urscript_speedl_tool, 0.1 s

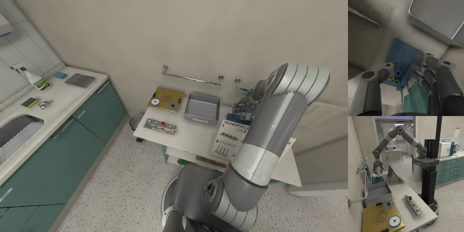R 504 727 523, -2 100 9, -12 -9 99, 35, tips 0 -30 176, 30 28 178, 0 28 178, -30 28 178. Base. Camera 904, 0 82 57, 100 0 0

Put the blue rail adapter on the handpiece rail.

speedl(in_tool([-0.210, -0.063, 0.090, 0.00, 0.00, 0.00]), a=5)
rq_move(197)
set_thumb([0.000, 0.000, 0.000])
set_index([0.000, 0.000, 0.000])
set_middle([0.000, 0.000, 0.000])
set_ring([0.000, 0.000, 0.000])
set_base([0.000, 0.000, 0.00])
